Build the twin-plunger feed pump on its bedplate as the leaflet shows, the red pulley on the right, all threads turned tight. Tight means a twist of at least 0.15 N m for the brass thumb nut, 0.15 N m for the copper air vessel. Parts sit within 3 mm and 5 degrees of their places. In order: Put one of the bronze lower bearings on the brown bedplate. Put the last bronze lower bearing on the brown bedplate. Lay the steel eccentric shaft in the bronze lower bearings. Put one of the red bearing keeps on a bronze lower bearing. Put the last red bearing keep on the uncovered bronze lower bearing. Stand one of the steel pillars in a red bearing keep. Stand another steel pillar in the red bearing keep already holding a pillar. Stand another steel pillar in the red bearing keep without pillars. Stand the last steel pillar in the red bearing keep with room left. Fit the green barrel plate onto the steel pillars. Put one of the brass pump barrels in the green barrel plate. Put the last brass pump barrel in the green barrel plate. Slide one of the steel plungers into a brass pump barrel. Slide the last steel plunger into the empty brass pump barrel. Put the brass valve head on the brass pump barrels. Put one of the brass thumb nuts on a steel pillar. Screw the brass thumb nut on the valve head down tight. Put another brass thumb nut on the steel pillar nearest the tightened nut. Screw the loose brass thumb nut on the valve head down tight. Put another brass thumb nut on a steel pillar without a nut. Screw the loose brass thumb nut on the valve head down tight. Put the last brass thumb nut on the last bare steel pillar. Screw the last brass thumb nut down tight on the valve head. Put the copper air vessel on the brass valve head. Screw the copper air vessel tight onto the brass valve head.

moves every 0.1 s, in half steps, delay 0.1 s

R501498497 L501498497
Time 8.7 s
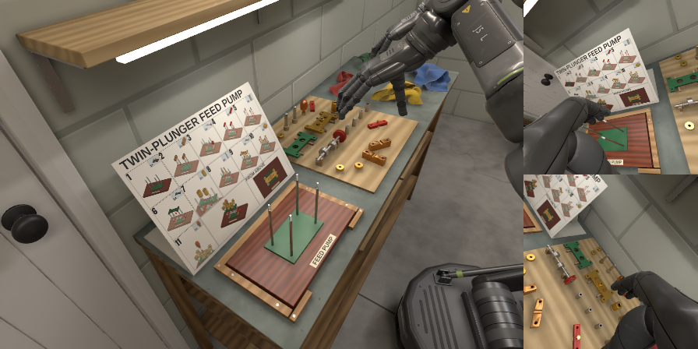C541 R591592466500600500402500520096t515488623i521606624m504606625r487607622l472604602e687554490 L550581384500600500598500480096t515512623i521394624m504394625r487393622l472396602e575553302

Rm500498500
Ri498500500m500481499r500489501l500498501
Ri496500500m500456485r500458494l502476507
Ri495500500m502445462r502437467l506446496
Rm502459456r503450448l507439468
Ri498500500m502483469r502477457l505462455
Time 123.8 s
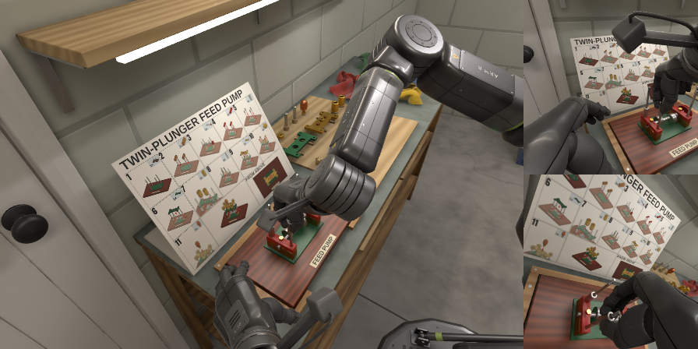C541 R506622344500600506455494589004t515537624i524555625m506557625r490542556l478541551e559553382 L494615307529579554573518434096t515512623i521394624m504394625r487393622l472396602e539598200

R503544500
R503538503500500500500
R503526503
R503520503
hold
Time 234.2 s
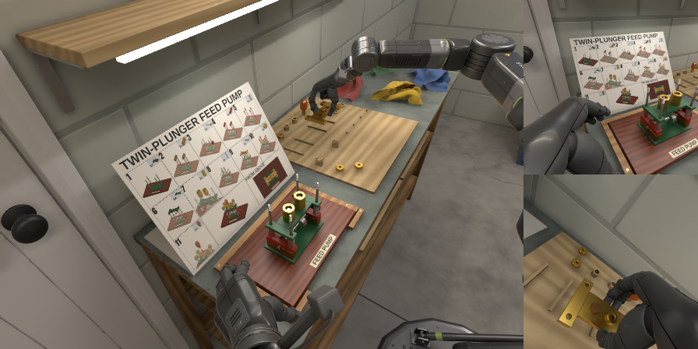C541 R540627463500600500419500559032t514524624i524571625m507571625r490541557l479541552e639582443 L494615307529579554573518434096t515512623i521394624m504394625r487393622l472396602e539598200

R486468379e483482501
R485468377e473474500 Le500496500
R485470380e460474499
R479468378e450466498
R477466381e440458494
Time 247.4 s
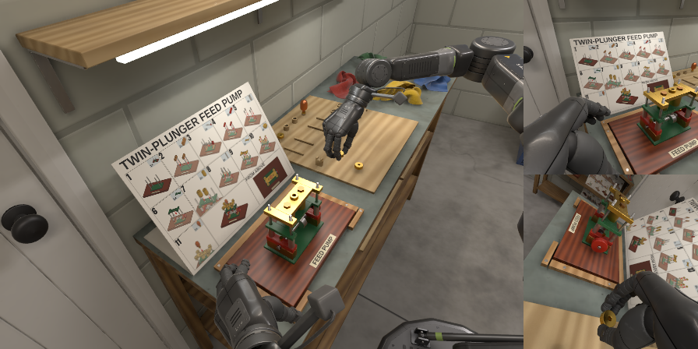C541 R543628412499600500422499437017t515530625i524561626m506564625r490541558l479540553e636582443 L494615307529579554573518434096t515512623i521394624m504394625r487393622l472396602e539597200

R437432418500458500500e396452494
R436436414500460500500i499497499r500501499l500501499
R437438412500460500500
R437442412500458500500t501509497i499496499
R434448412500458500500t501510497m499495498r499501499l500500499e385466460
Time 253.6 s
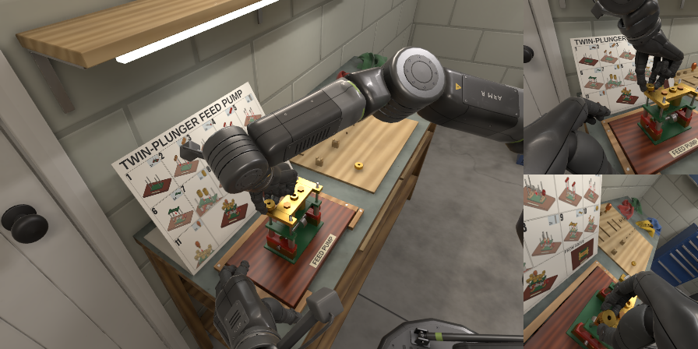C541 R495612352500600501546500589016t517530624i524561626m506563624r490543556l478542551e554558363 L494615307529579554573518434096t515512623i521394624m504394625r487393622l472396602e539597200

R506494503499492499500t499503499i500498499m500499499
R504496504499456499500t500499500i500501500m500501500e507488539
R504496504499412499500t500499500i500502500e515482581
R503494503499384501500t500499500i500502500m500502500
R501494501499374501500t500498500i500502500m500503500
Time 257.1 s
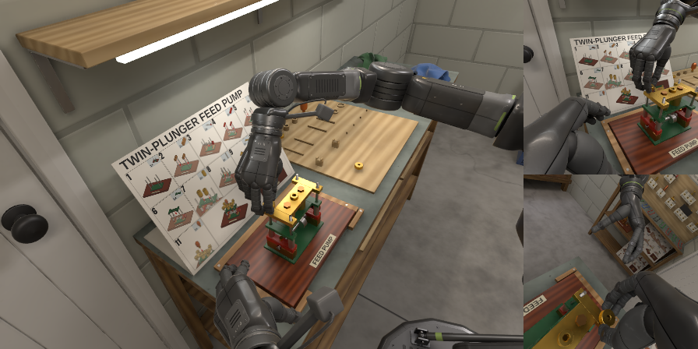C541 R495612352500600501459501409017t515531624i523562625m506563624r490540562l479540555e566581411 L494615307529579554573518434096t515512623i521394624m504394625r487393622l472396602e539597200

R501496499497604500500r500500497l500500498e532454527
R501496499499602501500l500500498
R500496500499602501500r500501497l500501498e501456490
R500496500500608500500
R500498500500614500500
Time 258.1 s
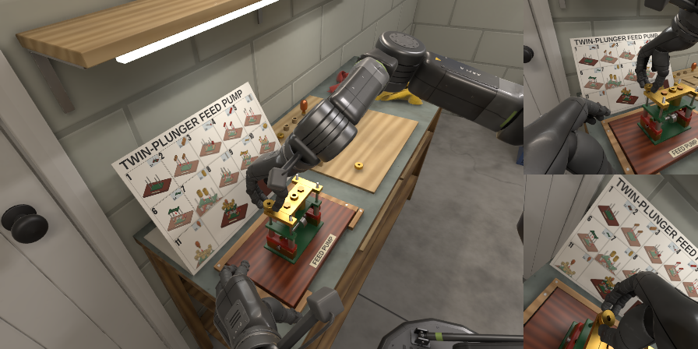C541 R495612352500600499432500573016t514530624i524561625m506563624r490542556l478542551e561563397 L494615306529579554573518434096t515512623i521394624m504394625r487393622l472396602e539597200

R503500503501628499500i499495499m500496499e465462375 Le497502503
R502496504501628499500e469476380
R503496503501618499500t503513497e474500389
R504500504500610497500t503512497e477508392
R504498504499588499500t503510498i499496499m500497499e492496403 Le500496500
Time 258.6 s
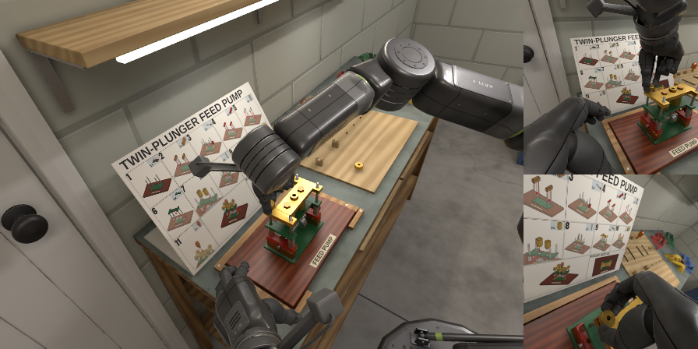C541 R495612352500600501515500599017t515530624i524561625m506563625r490543556l478542551e555559375 L494615306529579554573518434096t515512623i521394624m504394625r487393622l472396602e539597200

R503496503499554501500i499497499
Rt503510498m500498500
Rt503508498i499498499m500498499
R503498503499500499500
Rt503507498m500499499
Rr500500501
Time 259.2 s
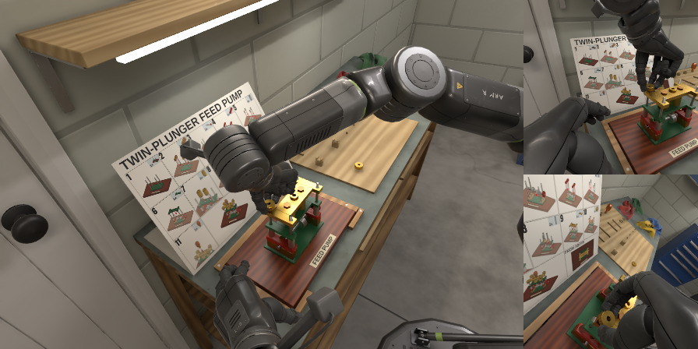C541 R495611352499600501545500589018t515529624i523562625m506563625r490543556l478542551e554558363 L494615307529579554573518434096t515512623i521394624m504394625r487393622l472396602e539597200

Rt502507498
Rt501503500i500499500m500499500r500499500
Rt500499500i500501500m500500501r500500499
Rm500501500
Rt500499500i500502500m500502500
Rt501498500i500503500m500503499
Rt501498500i500503500m500503500
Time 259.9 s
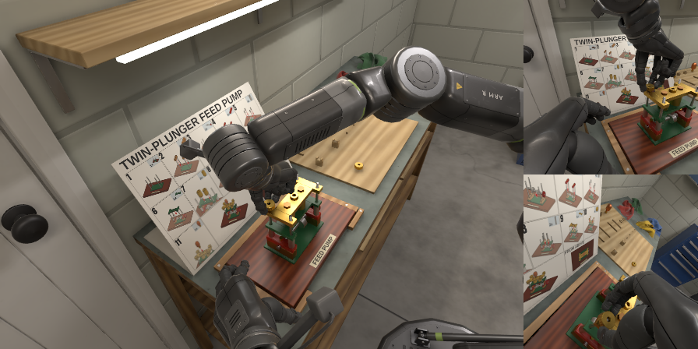C541 R495611353500600500546500589023t514527625i523564625m506565625r490543556l478542551e554558363 L494615307529579554573518434096t515512623i521394624m504394625r487393622l472396602e539597200

hold
R504498501499498499500i500503500r500500503l500499503
R504500501499464499500m500501500r500499504e504492531
R504500501500422500500r500498507l501498506e510486572
R503496500499388501500r500499504l500499503
R501494501499378501500r500501503l500500503
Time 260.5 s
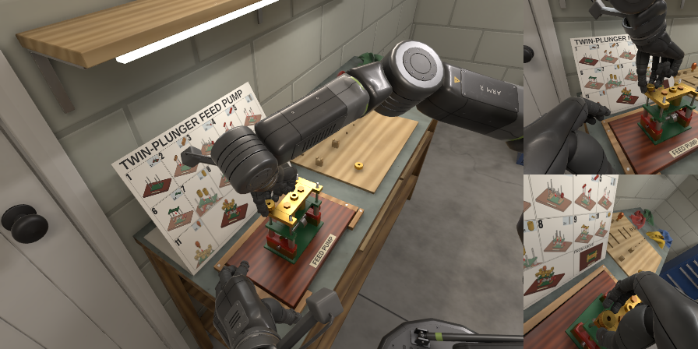C541 R495612352500600500515500599027t515525624i523568625m506568625r490541561l478540556e556556374 L494615306529579554573518434096t515512623i521394624m504394625r487393622l472396602e539597200

R503494500500374500500r500500502l500500502
R504498498501374501500
R504498498499374501500
R504498501499374501500r500499501l501500501
R504498501500374500500e548528601
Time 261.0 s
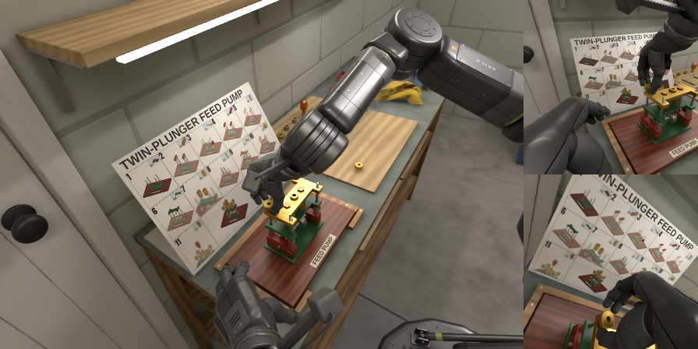C541 R495611352500600500429500571027t515525624i523568625m506568625r490541564l478540558e564552394 L494615306529579554573518434096t515512623i521394624m504394625r487393622l472396602e539597200

R504500501500376500500r500499501
R504498501500382500500r500499501l500499501
R503500503497392500500e525554558
R502498504497400500500r500500501
R500500503499404499500
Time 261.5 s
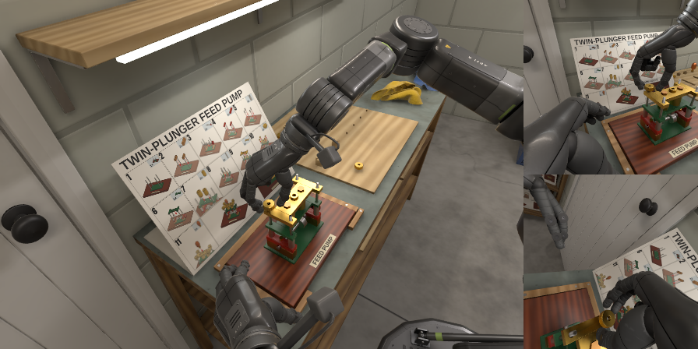C541 R495611352500600501404500471027t515525624i523568625m506568625r490540566l479539560e574564416 L494615307529579554573518434096t515512623i521394624m504394625r487393622l472396602e539597200

R500498503499404499500e483574506
R503498500499400499500e463596485
R503500503499392499500e449596461
R503504503500386500500
R503500503500380500500
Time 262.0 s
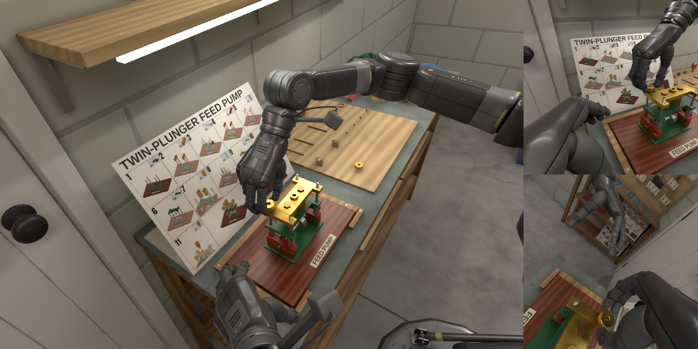C541 R495611352500600501450501414027t515525624i523568625m506568625r490540566l479539560e569580414 L494615307529579554573518434096t515512623i521394624m504394625r487393622l472396602e539597200

R504498498499392501500e442490409
R506496497499432501500
hold
hold
hold
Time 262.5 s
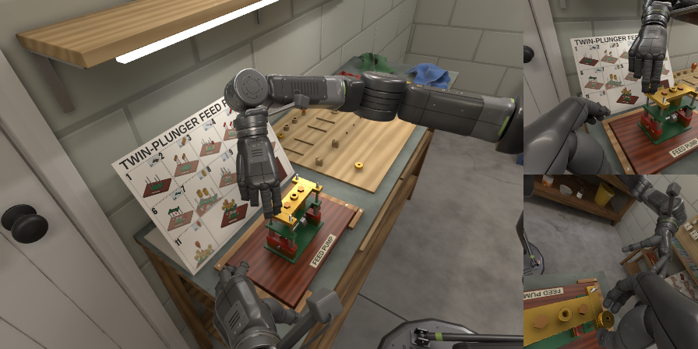C541 R496611352499600499516499401027t515525624i523568625m506568625r490540566l479539560e559581400 L494615306529579554573518434096t515512623i521394624m504394625r487393622l472396602e539597200

hold
hold
R501498501
R501500501
hold
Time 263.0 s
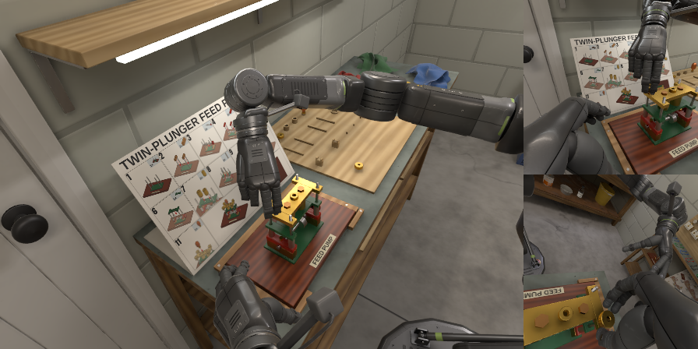C541 R495611352500600500515500401027t515525624i523568625m506568625r490540566l479539560e559581399 L494615307529579554573518434096t515512623i521394624m504394625r487393622l472396602e539597200

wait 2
R503496500t500502500i500499500
Rt500505500i500496500m500496500
Rt500505500
R503496503500508500500t500504500i500496500
R501498501501546499500t500503499i500501500m500501500
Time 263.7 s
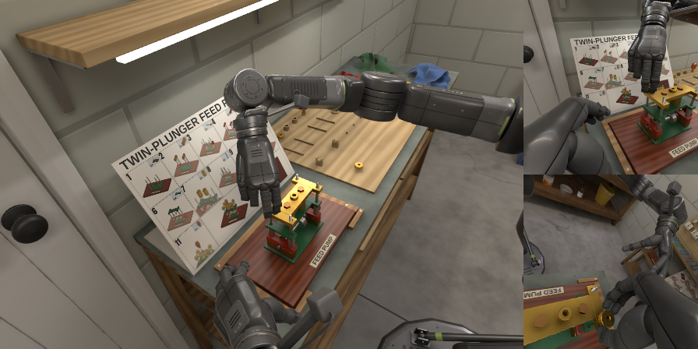C541 R495612352500600500515500401022t515528625i523565625m506565625r490540566l479539560e559581399 L494615307529579554573518434096t515512623i521394624m504394625r487393622l472396602e539597200

R501498501500590500500t501508497i500499499m500499499r500500498l500501498
R504498501500612500500t501514495i499496498m500496498r500500497l501500497e562492587
R506496500499614501500t502516495i499494498m500494498l501500497
R504494496499608501500i499493498r500500497l501501497
R501496496497604503500r500500497l501500497
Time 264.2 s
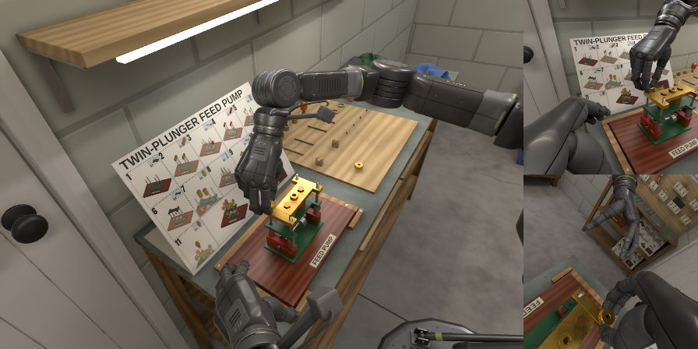C541 R495612353501600501452501412017t514532623i523564624m506564624r490540563l479539557e568580414 L494615307529579554573518434096t515512623i521394624m504394625r487393622l472396602e539597200

R501496496499602501500m499494498r500500497l500500498e517452511
R500496497499602501500t504514496r500500497l500500498
R500496497500606500500l500500498
R500496497500612500500m500495498r500501497l500501498
R499496499501620501500
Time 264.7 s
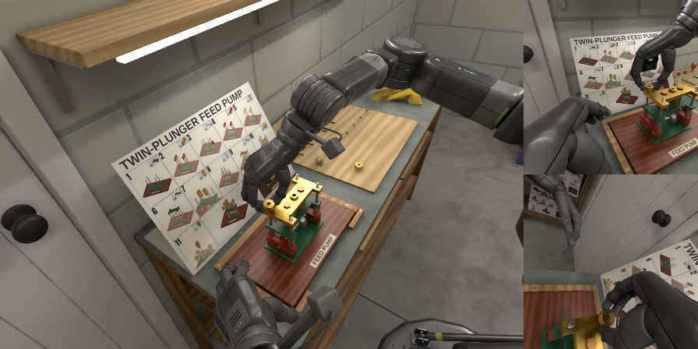C541 R495612352501600500401501488016t513531623i524563624m505563624r491540559l479540553e571568414 L494615307529579554573518434096t515512623i521394624m504394625r487393622l472396602e539597200

R499496499501626501500
R497496500503628500500r499501499l500501499
R497496500501628499500
R499496501501628499500e453478386
R500498503503628500500t505515496i499495499r500501499l500501499e466458374 Le500496500
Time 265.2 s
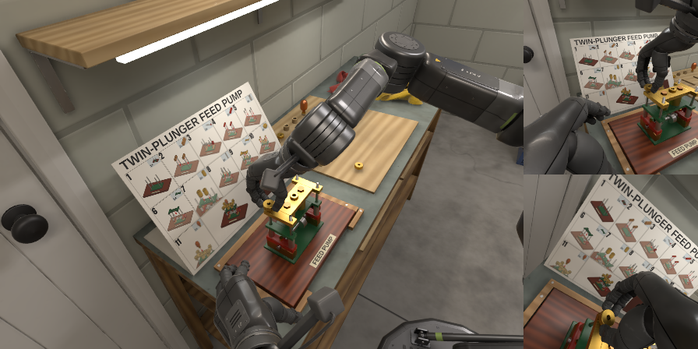C541 R495612352500600499431501572016t513531623i523563624m506563624r490541557l478541552e561564397 L494615307529579554573518434096t515512623i521394624m504394625r487393622l472396602e539597200

R500496503503628500500e471470375
R500496503503618500500e473502388 Le500506500
R502498504501608499500e479506393
R503498506501590499500e491496397 Le500502500
R503494503500556500500
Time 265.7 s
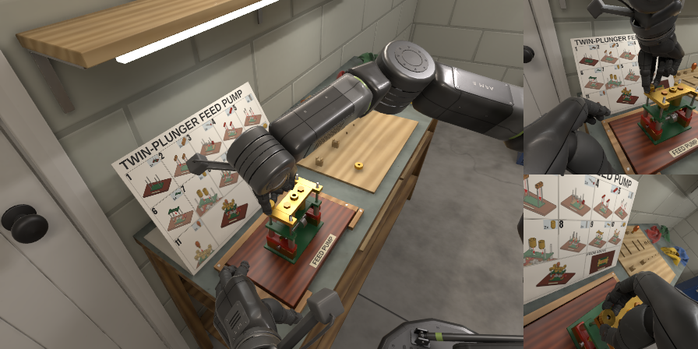C541 R495612352500600500522500597016t513532624i523563625m506563624r490542556l478542551e554560371 L494615306529579554573518434096t515512623i521394624m504394625r487393622l472396602e539597200

hold
hold
hold
Rt504513496r500501500
Rt502506498i500497499m500498499
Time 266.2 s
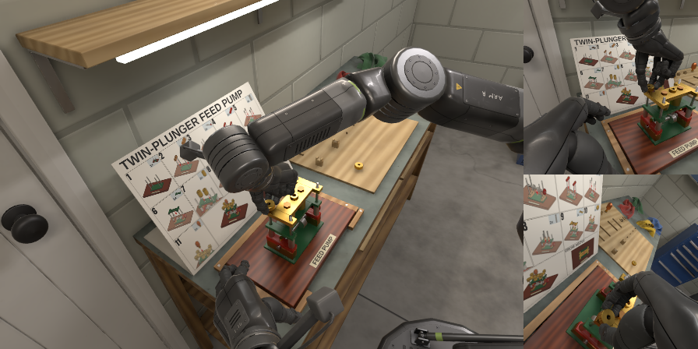C541 R495612352500600500545500589016t514532624i523563625m506563624r490542556l478542551e554559363 L494615307529579554573518434096t515512623i521394624m504394625r487393622l472396602e539597200

Rt500499500i500501500m500501500r500499500
Rt500499500r500499500
Rt500499500i500502500m500502500
Rt500499500i500503500m500502500
Ri500502500m500502500
Rt501499500m500501500
hold
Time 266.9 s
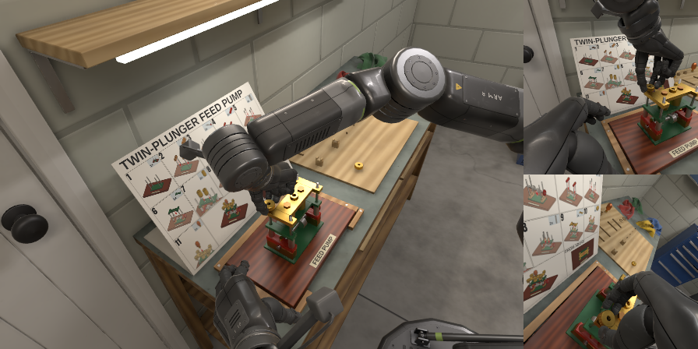C541 R495612352500600500545500589023t513528624i523566625m506566624r490542556l478542551e554559363 L494615307529579554573518434096t515512623i521394624m504394625r487393622l472396602e539597200

R503500503500468500500
R503500503500426500500t500499500r500499502l500499502e510484566
R504496501500392500500t500498500i500501500m500501500r500499506l500499503
R503494500499378501500t501498500m500501501l500499503
R503496500499374501500m500501501l501498503
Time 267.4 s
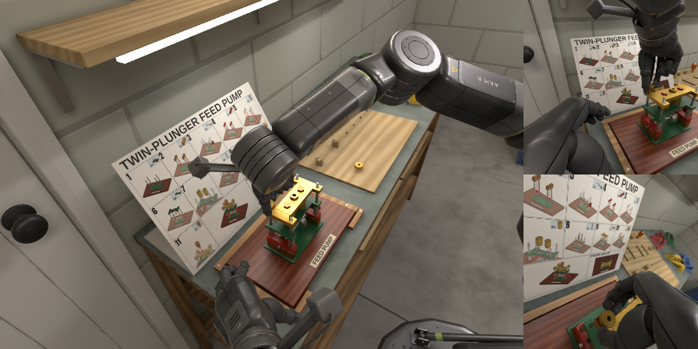C541 R495612352500600500487500599026t514526624i523567625m506567624r490541561l478541553e558554378 L494615307529579554573518434096t515512623i521394624m504394625r487393622l472396602e539597200

R503498500500374500500i500501501m501501501r500500502l501499503
R503498500500374500500r500500502
R503496500500374500500r500500502l500500502
R506498500499376501500r500500502l500500502
R504498501499376501500r500500502e545540593
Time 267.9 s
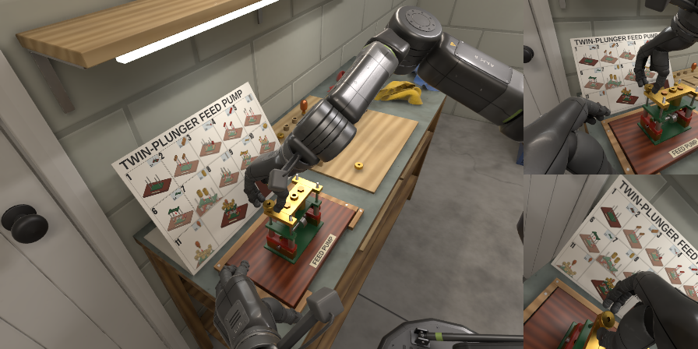C541 R495611352500600501407500537027t515526624i523568626m507568625r490541564l478540557e569555404 L494615307529579554573518434096t515512623i521394624m504394625r487393622l472396602e539597200

R504498501499382501500r500500502l500500502
R503498503499392499500
R503500503499400499500
R500500503499402499500l501499501
R500500503497404500500e486570509
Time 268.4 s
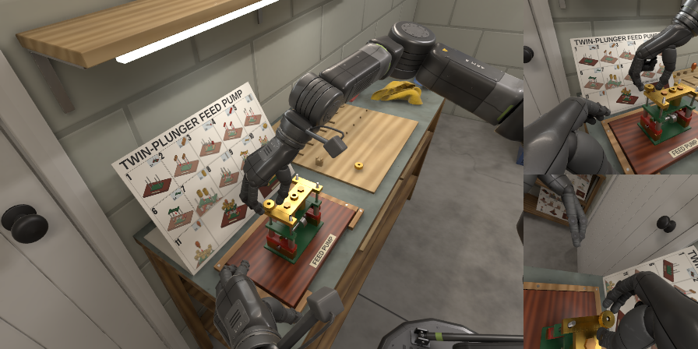C541 R495611352500600501413501450027t515526624i523568626m507568625r490541566l478539559e574567417 L494615307529579554573518434096t515512623i521394624m504394625r487393622l472396602e539597200

R501498501499400501500e467592489
R503500503500394500500e453596465
R503502503500388500500
R503500503500380500500
R504498498500388500500e438494405
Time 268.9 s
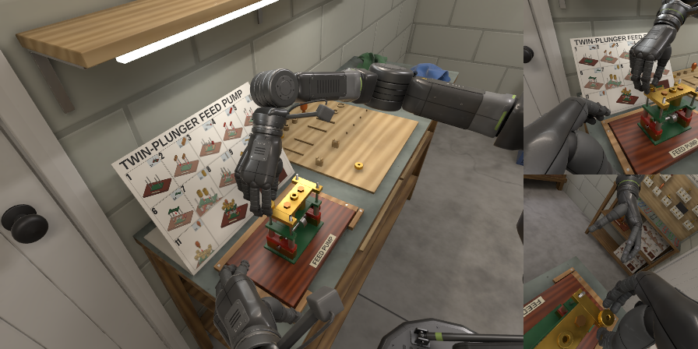C541 R495612352500600500484500401027t515526624i523568626m507568625r490541566l479539560e563583407 L494615307529579554573518434096t515512623i521394624m504394625r487393622l472396602e539597200

R506496497500428500500
R504496498500470500500
hold
hold
hold
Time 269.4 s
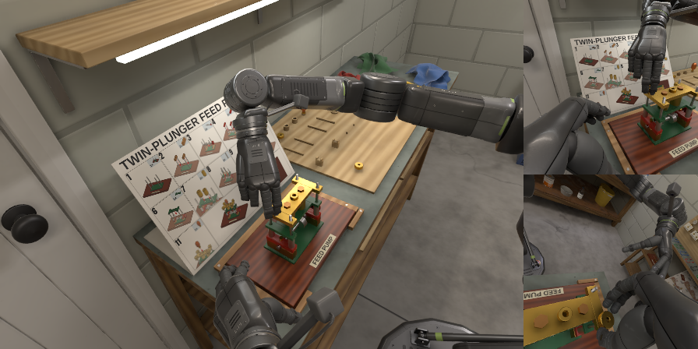C541 R496611352500600499516499401027t515526624i523568626m507568625r490541566l479539560e558582399 L494615307529579554573518434096t515512623i521394624m504394625r487393622l472396602e539597200

hold
R501500501t500503500i500495499m500496500
Rt500504500m500495500
hold
R503498503500508500500t500499500i500501500m500499500
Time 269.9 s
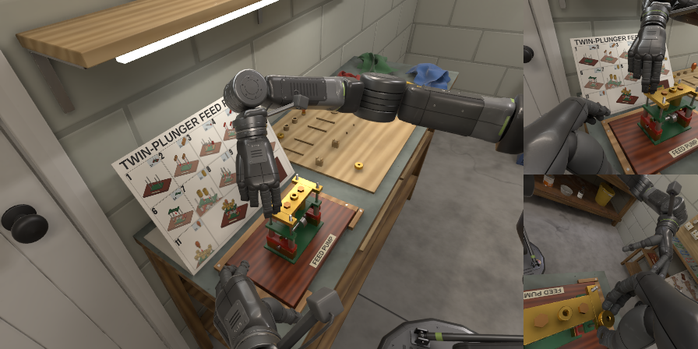C541 R495612352500600500516500401021t515528624i523564625m507564625r490541566l479539560e558582399 L494615307529579554573518434096t515512623i521394624m504394625r487393622l472396602e539597200

R501498501501546501500t500504499i500499500m499498499r500500499l500500499
R501498501501590501500t501510497i499496499m499495498r500500497l500500498e547500579
R503498503500614500500t501512497i499495499l501500497
R504496501497614500500t502512497i499494498m500495498r500500497
R503496500497610500500t502513497i499493498m500494498r500500497l501501497e545466549
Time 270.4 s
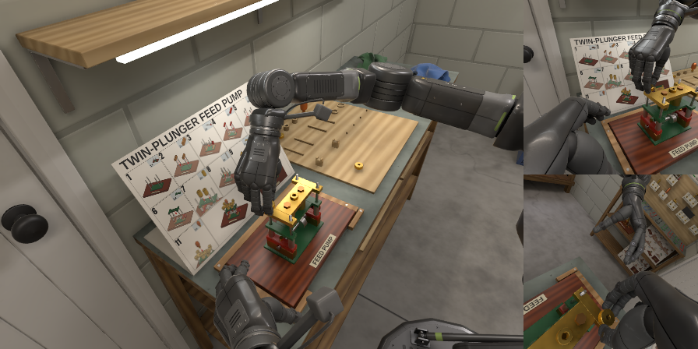C541 R495612352500600501452501412017t514531623i523564625m506562625r490540563l479539557e568581414 L494615307529579554573518434096t515512623i521394624m504394625r487393622l472396602e539597200

R503496497499604501500m500494497
R503496497499602501500t503514496i499491498m500492497r500500497l500500498
R501496499499604501500r500500497l500500498
R501498499499606501500i499492498m500493498l500500498
R501498499501612501500t503513497i499493498m500494498r499501497l500501498
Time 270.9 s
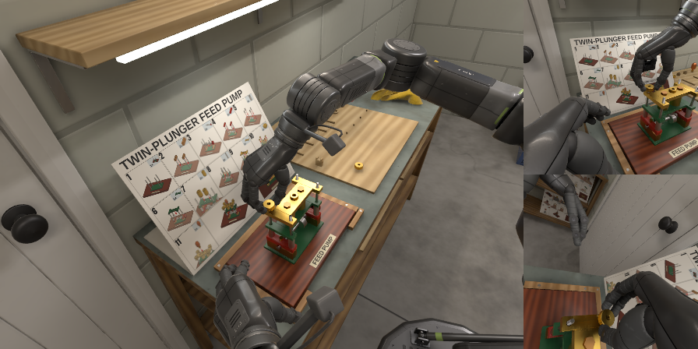C541 R495612352501600500402500479016t514530624i524562625m506561625r491540559l479540553e572570416 L494615307529579554573518434096t515512623i521394624m504394625r487393622l472396602e539597200

R500498497501620501500t503511497i499494498
R500498497501626499500t503510497i499495498m500495498l500501499
R499498499500628500500t503509498i499496499m500496499r500501499l500501499e445474403
R500498500501628499500t503509498
R500498500503628500500r500501499l500501499e451474382
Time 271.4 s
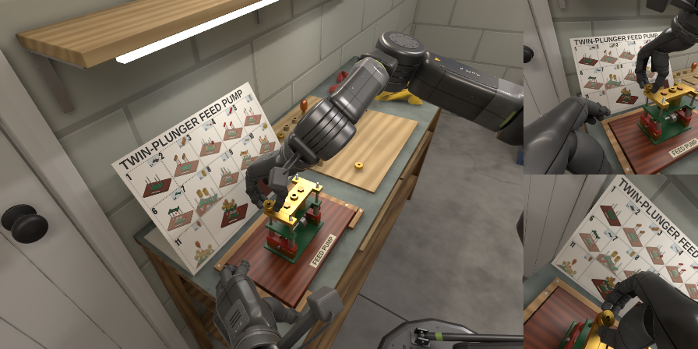C541 R495612352500600499431501572017t514529624i523562625m506561625r490542557l478541551e561563398 L494615307529579554573518434096t515512623i521394624m504394625r487393622l472396602e539597200

R501500499501628499500t503509498i500497499m500497499r500501499e464462374 Le499504501
R500498500503628500500t503508498e469474374
R501498501501620499500t504507499i500498500m500498499
R503500503501608499500e479508393 Le500502500
R503500503500590500500i499498499r500500501l500500501e491494397 Le499502501
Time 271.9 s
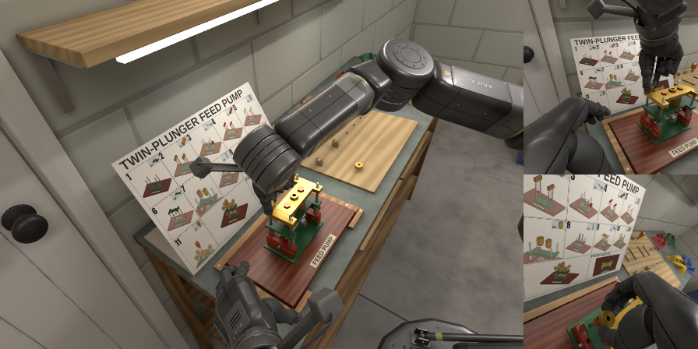C541 R495612352501600500522500597018t514529624i524562625m506562625r490542556l478542551e554560371 L494615306529579554573518434096t515512623i521394624m504394625r487393622l472396602e539597200

R501494501501556501500t503506499
Ri499499499l501499501
Ri499497499r500500501l501499501
Rt503506498m500496498
hold
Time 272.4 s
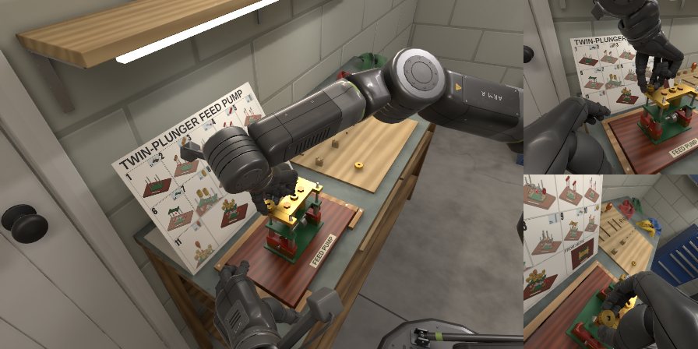C541 R495612352500600500545500589018t515529624i523562625m506562625r490542557l479541552e554559363 L494615307529579554573518434096t515512623i521394624m504394625r487393622l472396602e539597200

Rt501503500i500499500m500499500
Rt500500501i500501500m500501500r500500499
Rt500499500i500501500m500502500
Rt500499500i500502500m500502500
R501498501t500498499i500503500m500502500
Rt500497500i500503500m500503500
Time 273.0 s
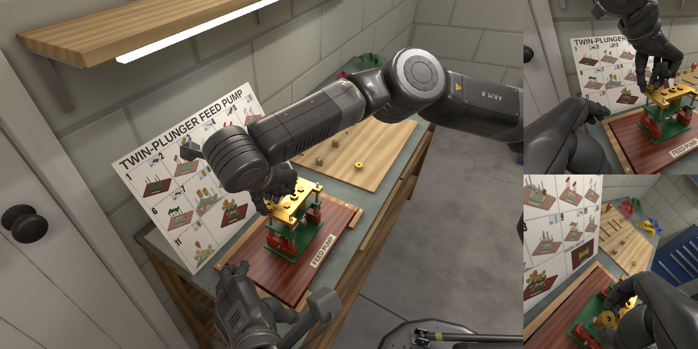C541 R495612352500600500545500589022t514527625i523564625m506564625r490542557l479541552e554559363 L494615307529579554573518434096t515512623i521394624m504394625r487393622l472396602e539597200

hold
Ri500502500m500503500r500498503l500499502
R504500501500468500500t501500500r500498506e504492528
R504500501500426500500l500499505e510488572
R503496503499390501500r500500504
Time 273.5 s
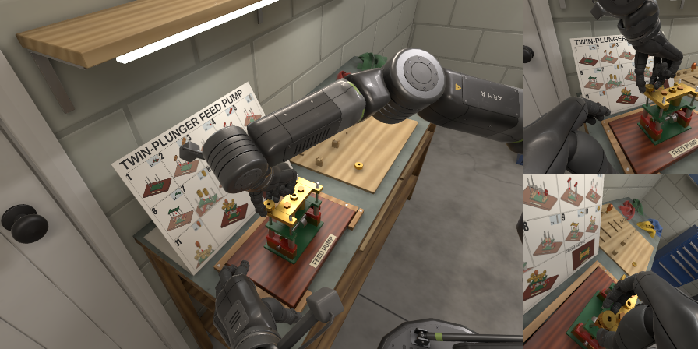C541 R495612352500600500534499594028t515525625i523568625m506568625r490540561l478540554e555558369 L494615306529579554573518434096t515512623i521394624m504394625r487393622l472396602e539597200

R501494501499378501500r500501503l501499504
R503496500500376500500r500500502
R503498497500374500500r500500502
R504496498500374500500l500500501
R504496501499374501500e551510610
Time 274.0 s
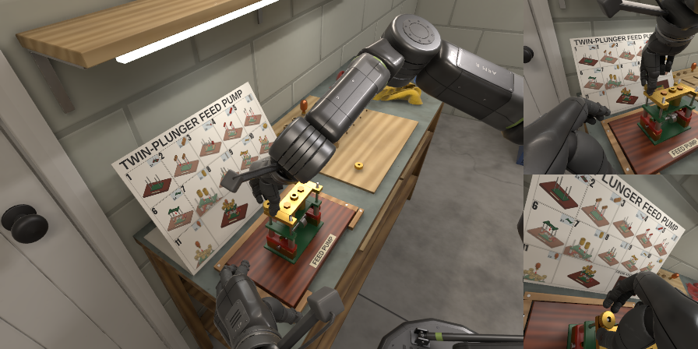C541 R495612352500600500448500585028t515525624i523568625m506569625r490540565l479539559e561553388 L494615307529579554573518434096t515512623i521394624m504394625r487393622l472396602e539597200

R504498501499374501500
R504498501500374500500
R504498501500382500500e537546575
R503498503497392500500
R501498501497400500500
